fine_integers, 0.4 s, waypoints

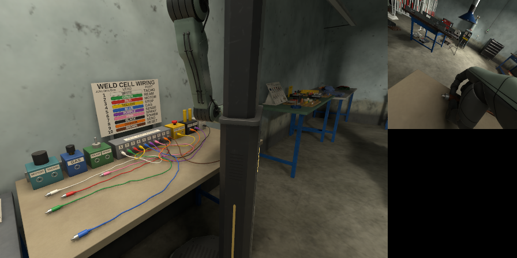R -109 -468 -3, -6 -13 -99, -93 37 0, 0, tips 21 42 127, 29 68 130, 8 52 78, -13 49 70. Base. Camera -198 664 458, 36 -88 -30, -93 -37 -3
-10887,-46823,-325,17008,-24949,1168,0,2132,4208,12740,2942,6797,12968,828,5235,7785,-1328,4924,7039,0,0,0

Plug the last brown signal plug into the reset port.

-6835,-46569,5574,18462,-24174,1461,35,2506,5018,12412,2696,5849,12481,828,5346,7528,-1329,5127,6737,-8,0,-1
